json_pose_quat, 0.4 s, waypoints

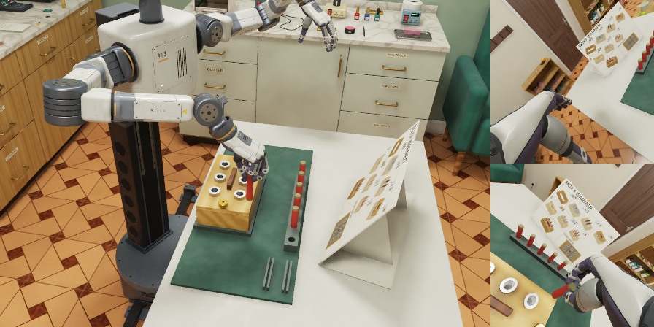R 591 -184 1062, 1 0 -100, 86 51 1, 10, tips 15 34 124, 23 59 125, 6 60 125, -10 41 57, -22 41 52. L 403 425 1193, 0 0 -100, -100 0 0, 96, tips 15 12 123, 21 -106 124, 4 -106 125, -13 -107 122, -28 -104 102. Base. Camera 1189 -981 1810, -50 64 -58, 78 62 2
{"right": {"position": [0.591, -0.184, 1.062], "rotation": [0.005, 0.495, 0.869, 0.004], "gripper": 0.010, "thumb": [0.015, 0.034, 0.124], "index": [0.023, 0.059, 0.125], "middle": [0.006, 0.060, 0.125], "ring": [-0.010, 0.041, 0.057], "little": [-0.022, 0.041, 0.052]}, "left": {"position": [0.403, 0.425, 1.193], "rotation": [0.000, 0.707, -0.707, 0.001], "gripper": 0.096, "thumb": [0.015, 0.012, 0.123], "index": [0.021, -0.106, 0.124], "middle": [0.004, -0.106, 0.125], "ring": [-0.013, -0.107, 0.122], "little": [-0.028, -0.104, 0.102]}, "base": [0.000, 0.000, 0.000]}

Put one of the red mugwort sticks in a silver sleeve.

{"right": {"position": [0.500, -0.196, 1.066], "rotation": [0.001, 0.420, 0.908, 0.002], "gripper": 0.000, "thumb": [0.016, 0.044, 0.121], "index": [0.022, 0.055, 0.123], "middle": [0.006, 0.054, 0.123], "ring": [-0.011, 0.042, 0.056], "little": [-0.022, 0.042, 0.051]}, "left": {"rotation": [0.000, 0.707, -0.707, 0.000]}}
